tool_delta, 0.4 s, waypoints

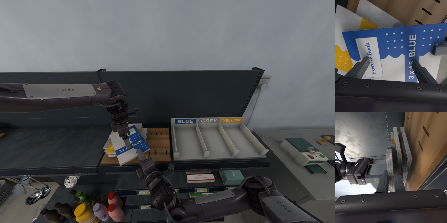R -136 474 323, -57 0 82, 0 100 0, 11. L -214 456 396, 0 100 0, 42 0 -91, 100. Base. Camera 1594, 0 58 82, 100 0 0

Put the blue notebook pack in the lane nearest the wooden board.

R503492499500500500489 L500489474500500500500 B500500500
